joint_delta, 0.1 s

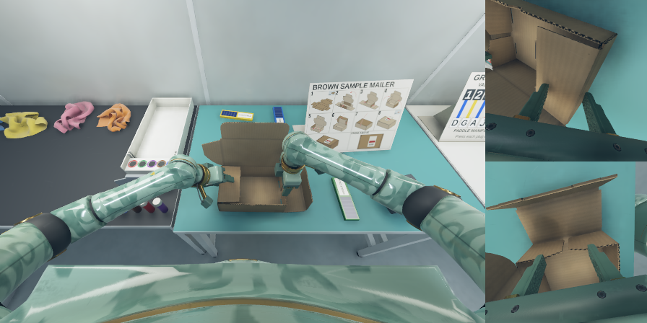R joints 43 30 -66 95 83 -107 1, 407 -148 85, 2 0 -100, -100 0 -2, 67. L joints 31 34 -62 103 57 -64 79, 416 70 84, 32 -45 -83, 2 88 -47, 55. Torso joints 490. Base. Head 0 55. Camera 96 1 667, 57 0 -82, 0 -100 0

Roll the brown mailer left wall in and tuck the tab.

R495498500487493510488501 L495462483496415415573493 B500500500 E500500
